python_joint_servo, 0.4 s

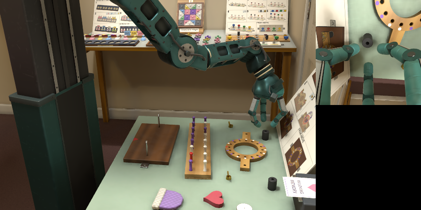R joints -57 30 58 -38 -73 -109, 403 377 60, 0 0 -100, -99 14 0, 36, tips 0 -26 152, 23 13 152, -23 13 152. Torso joints 778. Base. Camera 603 -717 595, -44 81 -40, 89 46 -5
arm.servo_j([-0.993, 0.528, 1.008, -0.660, -1.266, -1.896])
arm.gripper.move(0.036)
arm.move_thumb(0.000, -0.026, 0.152)
arm.move_index(0.023, 0.013, 0.152)
arm.move_middle(-0.023, 0.013, 0.152)
torso.move(0.778)
base.move(0.000, 0.000, 0.000)

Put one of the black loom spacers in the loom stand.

arm.servo_j([-0.981, 0.555, 0.960, -0.690, -1.348, -1.753])
arm.gripper.move(0.037)
arm.move_index(0.023, 0.014, 0.152)
arm.move_middle(-0.023, 0.014, 0.152)
